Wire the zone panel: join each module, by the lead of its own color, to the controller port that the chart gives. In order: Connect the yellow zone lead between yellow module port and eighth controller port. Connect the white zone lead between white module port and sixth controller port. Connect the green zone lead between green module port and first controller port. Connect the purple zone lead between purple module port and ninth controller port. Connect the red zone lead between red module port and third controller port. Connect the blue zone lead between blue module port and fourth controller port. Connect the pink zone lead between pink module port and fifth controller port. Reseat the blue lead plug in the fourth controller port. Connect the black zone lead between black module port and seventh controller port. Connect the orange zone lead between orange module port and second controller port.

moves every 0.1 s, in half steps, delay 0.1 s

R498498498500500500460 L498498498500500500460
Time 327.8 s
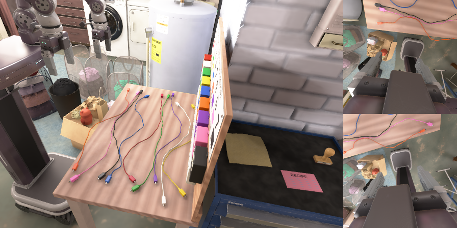C538 R398598435500600501477500403094e345500418 L416615510499600500477499403094e372503505

R497502488500500498460 L499500490500500498460
R496506470500500494460 L501504478500500494460
R497512444497500490476 L503508456497500488476
R495518418495500488500 L506512434495500482500
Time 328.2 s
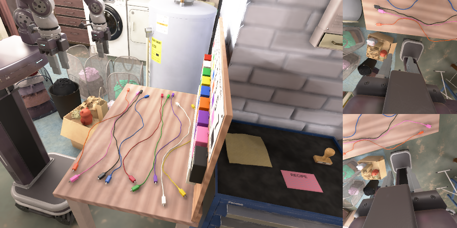C538 R398600429504600500476501403030e343500416 L417616505503600499477500403030e372503503

R494524402495500486500 L507516421495500478500
R496524396495500482500 L511518415495500476500
R496526396495500482500 L515520421493500474500
R498526398495500482500 L520524433490500473500
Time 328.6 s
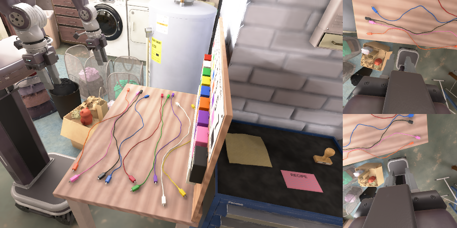C538 R398606407515599498476501403030e341499409 L420621488520598496477501403030e372505497

R507534409493500478500 L525526454492500468500
R518546425490500473500 L530526472492500468500
R527554448490500467500 L533526480492502468500
R534556470490500465500 L533524484490502469500
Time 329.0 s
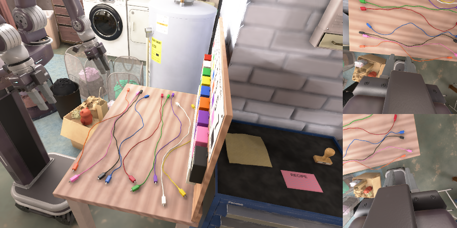C538 R402615391534594493477501403030e346503403 L427627481542590491476501403030e377510493

R537558482490500463500 L531526490490500469500
R539556488490500463500 L534526492492500468500
R537556490490500463500 L534526492492500470500
R538556492492500462500 L530524494492500472500
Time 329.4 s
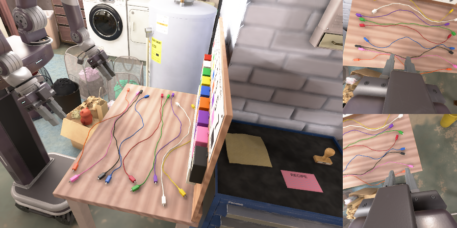C538 R411628387558581486477500403030e360515399 L435633479561578485476500403030e385520491

R530546494494500468500 L524520497495500476500
R520532497495500478500 L516512497497500482500
R510518499495500486500 L506506498497500488500
L500502500
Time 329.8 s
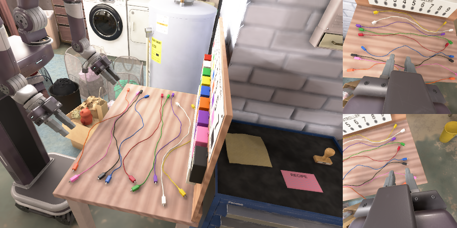C538 R416636386570569483476500403030e369528397 L439636478570569483476500403030e390527490

R498500502500500498500
hold
R498500500
hold
hold
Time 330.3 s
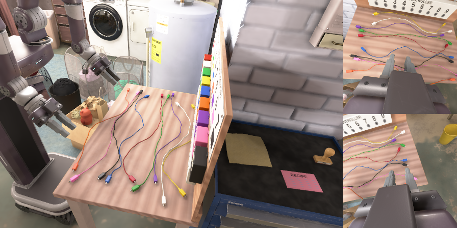C538 R416636386571569483476500403030e370528397 L439636478571569483476500403030e390528490

L496496500
hold
hold
hold
B503500500
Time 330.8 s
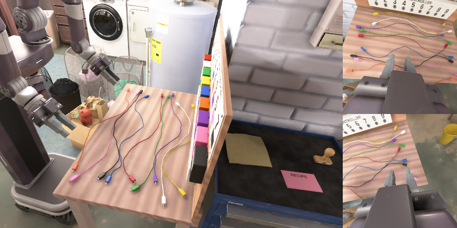C538 R416636386571569483476500403030e370528397 L439636478571569483476500403030e390528490

B511502502
B522504504
B533505505
B542507506
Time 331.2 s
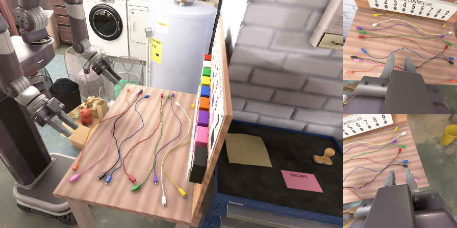C538 R422636386571568483477500403030e379529397 L444635478571568483477500403030e398528490

B550508507
B556509508
B559510509
B561510509
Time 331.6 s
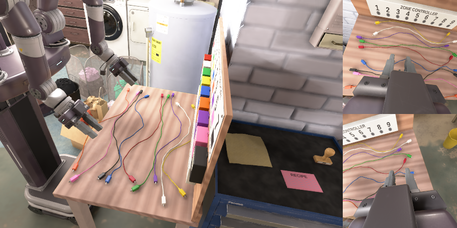C538 R448636387571569485479500402030e405528397 L467636480571569485479500402030e422528490

B561510509
B558510509
B553509508
B548507507
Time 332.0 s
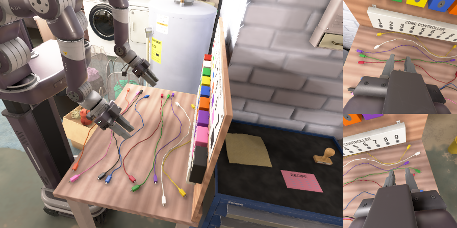C538 R477637389571569487482500402030e432528398 L494636482571569487482500402030e447527491

B540506506
B530505505
B520503503
B509501501
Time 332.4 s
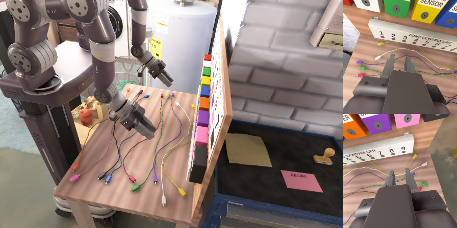C538 R494637391572569488484500401030e447528398 L510636484572569488484500401030e460527492

hold
hold
L498498500
hold
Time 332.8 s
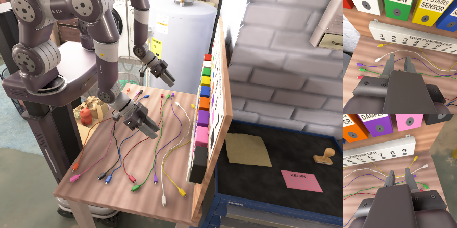C538 R494636391572568488484500401030e448528398 L509636484572568488484500401030e461527492

hold
hold
hold
hold
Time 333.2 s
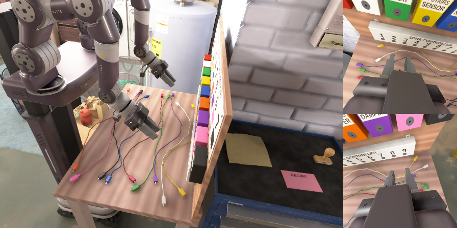C538 R495636391572569488484500401030e448528398 L511636484572569488484500401030e461528492

hold
R496514490500506500500
R494534478500512502500
R493556466500520502500
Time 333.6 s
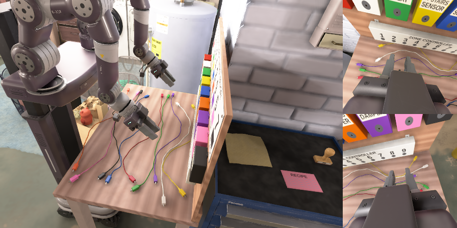C538 R495639389571569486481500402030e450532397 L510636484572569488484500401030e461528492

R491572454500528502500
R491580448500532502500
R497584444500532502500
R521574448500526502500
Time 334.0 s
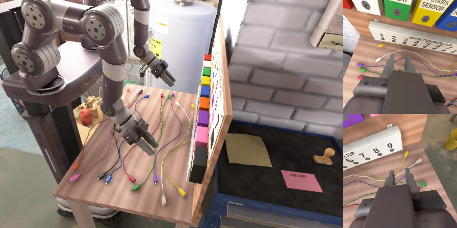C538 R494655379566570472461500408030e458549394 L510636484572569488484500401030e461527492

R547560455500520502500
R569544461500514500500
R577530469500510500500
R562518479
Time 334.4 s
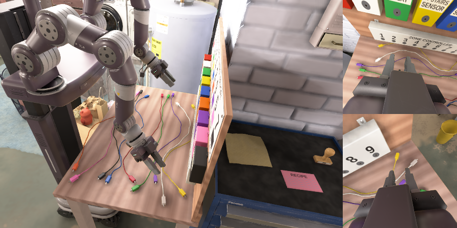C538 R506668369561571464449500414030e463560392 L510636484572569488484500401030e461527492

R544510489500502500500
R522502494
hold
hold
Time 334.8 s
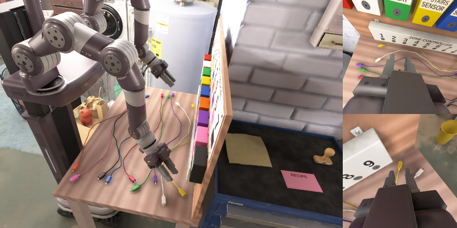C538 R514670367560571463448500415030e464562391 L510636484572569488484500401030e461527492

hold
hold
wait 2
R498496500
hold
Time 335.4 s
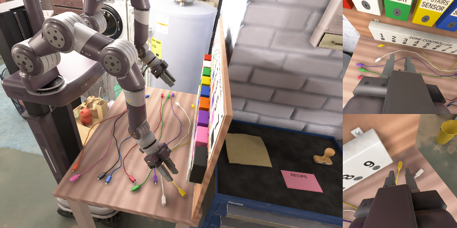C538 R514670367560571463448500415030e464562391 L510636484572569488484500401030e461528492

hold
hold
R506514496
R516530492500502500500
R524544486
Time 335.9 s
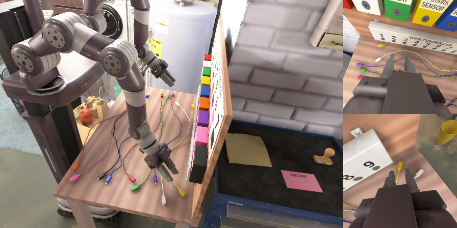C538 R515672366560571463448500415030e465566391 L510636484572569488484500401030e461527492

R530552485
R528544485500500498500
R522534484
R518526486
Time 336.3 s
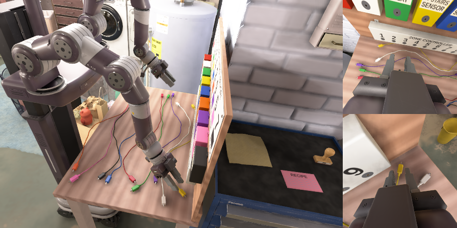C538 R522682363560570463447500415030e467577389 L510636484572569488484500401030e461527492

R514522490
R508510494
hold
hold
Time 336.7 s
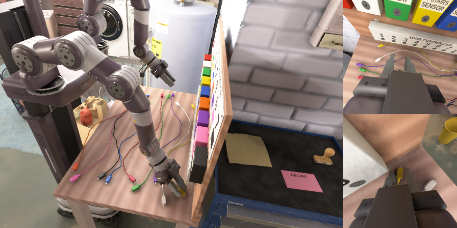C538 R525687361560570463447500415030e467581388 L510636484572569488484500401030e461527492

R498498502500500500470
hold
hold
hold
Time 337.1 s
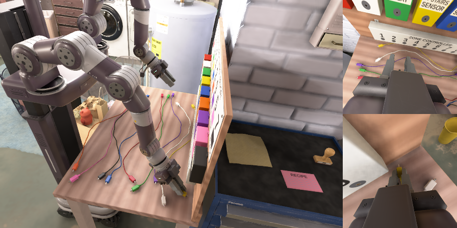C538 R525686361560570463447500415014e467581388 L510636484572569488484500401030e461527492

hold
hold
R486484504
R470468509
R452450515500502500500
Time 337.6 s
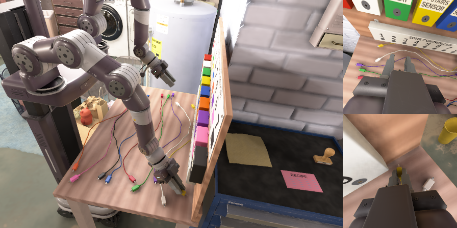C538 R522683362560570463447501415014e466577388 L510636484572569488484500401030e461528492

R436438519500504500500
R420442513500512502500 L502506502500494500500
R408454502500524502500 L508514502500486500500
R408470494498532500500 L514524502500476500500
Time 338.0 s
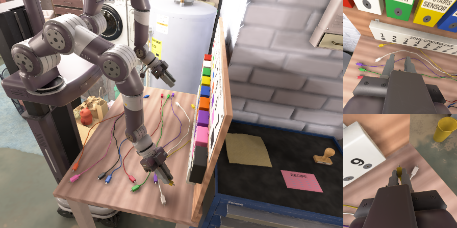C538 R505672364556571458439501420014e463563391 L511638484572569492489500401030e462529490

R408482488498536500500 L520534504500468502500
R406486484500538500500 L522538504500464502500
R406486484500540500500 L522538504500464500500
R406486486498538502500 L520538504500464500500
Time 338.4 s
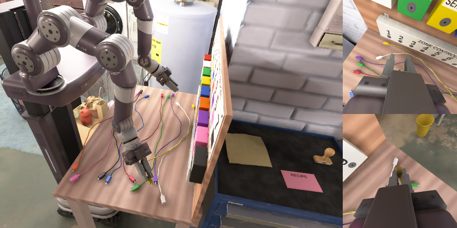C538 R486668362543571444420501440014e461559394 L517646485572569510514500401030e466537482

R404486486498538502500 L520540504500464502500
R406486486498540500500 L520538504500464502500
R406486484498540500500 L520538504500462500500
R406486484500538500500 L522538504500462500500
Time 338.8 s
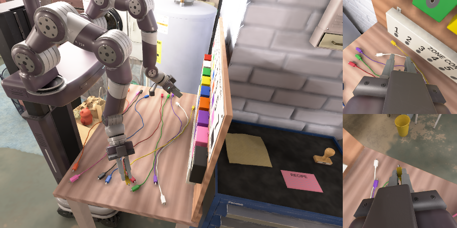C538 R466665359525571434407500464014e459557395 L522655486565570530541500409030e471546474

R404486486500538500500 L522540504500464502500
R404486486498538502500 L520538504500464502500
R406486488498538502500 L520538506500464500500
R406486488500538500500 L520538506498464500500
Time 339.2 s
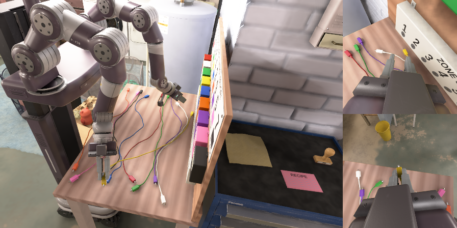C538 R446663356506571430400500491014e457555393 L527664487554570547565501424030e476557469

R410486488500538500500 L520536504498466500500
R430488491500530502500 L514526502500474500500
R450492493500520502500 L508518502500484500500
R472496497498510500500 L504508502498492500500
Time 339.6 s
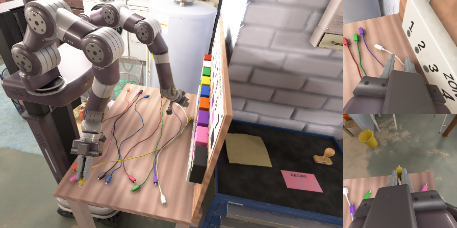C538 R431661353491571430401500513014e455554388 L530671487543570556579501438030e479567467

hold
L498498504500500500500
hold
R496496500 L498498498
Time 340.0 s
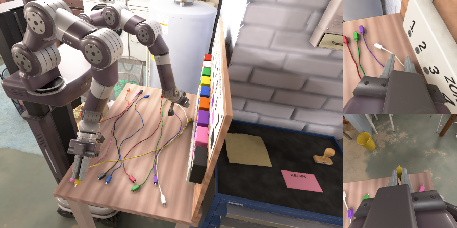C538 R430661353490570430401500514014e455555388 L530671488542571556579501439030e479567467

R488492496500504500500 L496498482
R476484492500506500500 L493498464500502500500
R460474483500510500500 L487498440500504500500
R446466477500514500500 L483498418500506500500
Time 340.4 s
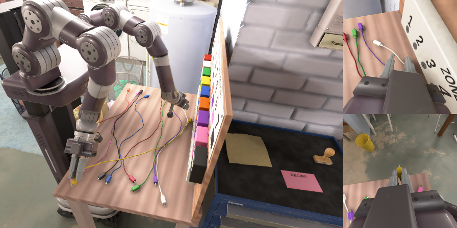C538 R425657351487571431402500519014e451551384 L529671480543571556578501438030e477568462

R438460475500516500500 L482498404500506500500
R436458473500516500500 L482498402498506500500
R438460475498516502500 L484498406498506500500
R444462477498516502500 L486500414500506500500
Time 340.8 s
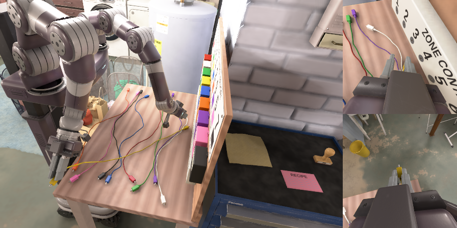C538 R412649345479571433405500530014e440543372 L526671458546571554576501435030e471571450

R456468483498512500500 L487500432500506500500
R470478489498508500500 L491498454
R484488496 L496498478498502500500
hold
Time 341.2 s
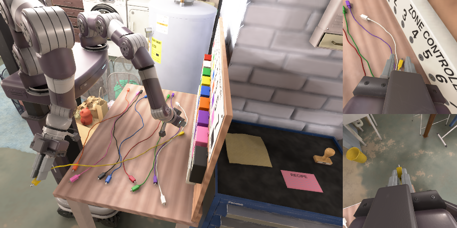C538 R405644342475571434407500536014e433538367 L524671447547571553574501433030e467575445

hold
hold
hold
hold
L498498504
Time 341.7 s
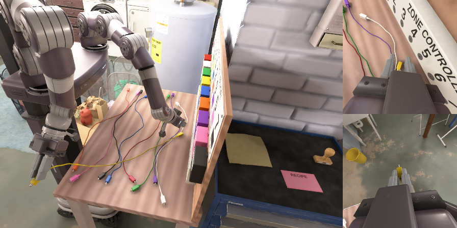C538 R405644342474571434407500536014e433538367 L524671447547571552574501432030e467574445

hold
L498498504
hold
hold
L498508498500506500500
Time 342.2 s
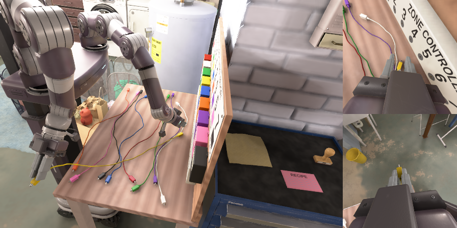C538 R405644342474571434407500536014e433538367 L524671447547571552574501432030e467574445

L496520494500512500500
L494532488498518498500
L494540484498522498500
L494546486500520500500
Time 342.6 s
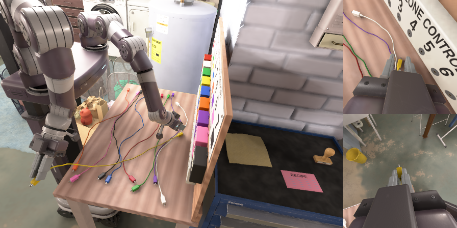C538 R405644342474571434407500536014e433538367 L523678445554571546565500424030e465579445

L496544492500514500500
L498538498
L500528500
L500516500
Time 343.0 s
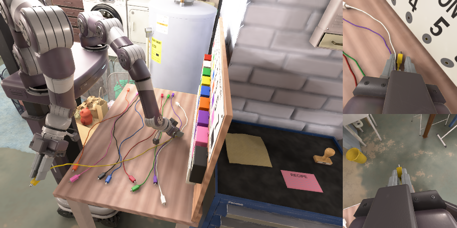C538 R405644342475571434407500536014e433538367 L523687443556571543560501420030e464587445

L498504502
hold
L498498502498500500470
hold
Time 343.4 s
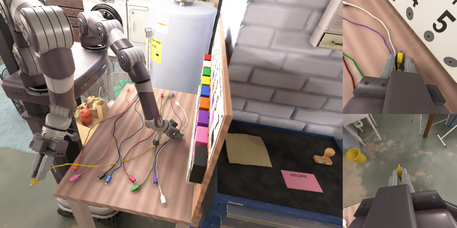C538 R405644342474571434407500536014e433538367 L523687443556571542560500420014e464588445

hold
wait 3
R534502505500496500500 L496490502
R568506509500488500500 L492482502500502500500
R580512521500478500500 L488474500
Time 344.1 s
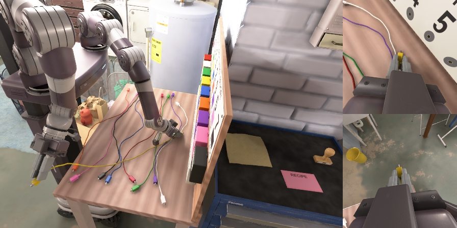C538 R410645342476571433406500534014e439538372 L522686443557571542560500420013e464585445

R577518533500470500500 L482464500500504500500
R581520537500466498500 L476452500500506500500
R583520537502466498500 L474446504500508500500
R585520538502466498500 L474444510502512500500
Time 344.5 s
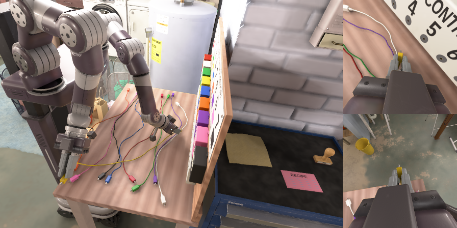C538 R428649349491570429401500513014e450543385 L519678443558571539556500417013e462573443

R589520538502464500500 L474444516502516500500
R591520540500464500500 L476448522500518500500
R591518540500464498500 L476448524500518500500
R587518540502464498500 L480448526502520500500
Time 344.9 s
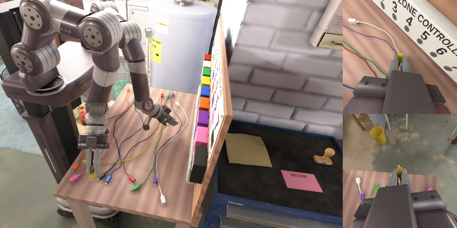C538 R448654357509570429401499487014e456546397 L513666446563571531545500411013e460558446

R583516539502462500500 L484446528502520500500
R577514541500462500500 L490448528500520498500
R571514541500462498500 L496448528500520498500
R563514543502464498500 L499448530500520500500
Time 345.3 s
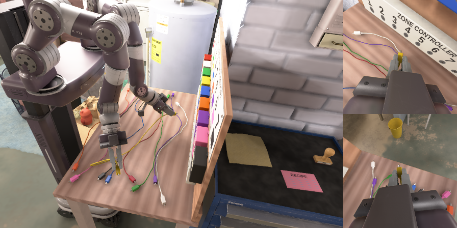C538 R466658365528570435408499461014e458550404 L510655451568571521530500405013e458546453

R559512543502464500500 L503448530500522500500
R555512545500462500500 L505450528502522500500
R553510545500462498500 L507450528502520500500
R553510543502464498500 L510448528500520500500
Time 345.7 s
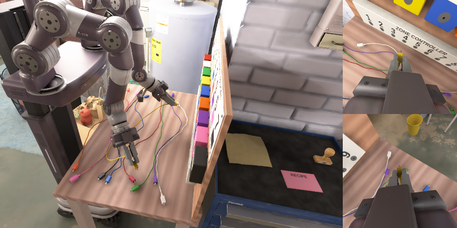C538 R479661375544570444422499437014e460552408 L512644457570571510514500401013e457534463

R553512543502464500500 L509448528500520498500
R551512543500462500500 L514454526500520498500
R553512543502462500500 L522458522500520500500
R555512543502464500500 L530464519500518500500
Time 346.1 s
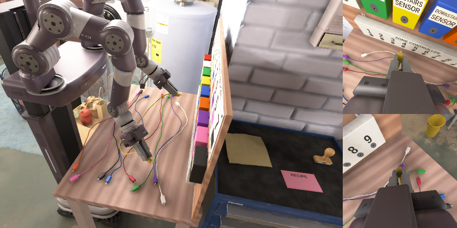C538 R491664384557571458442499419014e461555408 L515634463571571498498500400013e456525475

R557510541500464498500 L538472515502516500500
R563510535500464498500 L544482509502512500500
R570510527502468500500 L546490505500508500500
R574510517502470500500 L542496499500506500500
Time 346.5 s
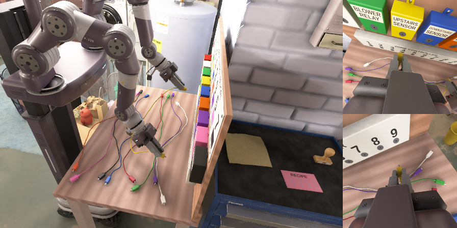C538 R504667393566570475465499406014e463558407 L523629465570571491487500401013e458524481

R572510511500474500500 L536500497500506500500
R558506507500480500500 L528500497
R544502503500486498500 L518500500
R524500500500492498500 L506498500
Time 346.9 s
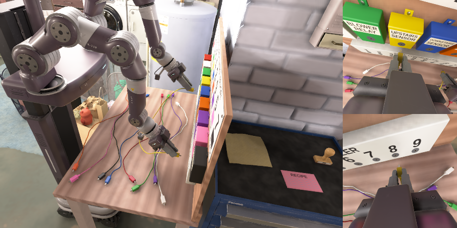C538 R519669395569571486481500402014e465561403 L531629465569571489484500401013e462526482

L500498500
R498496498
hold
hold
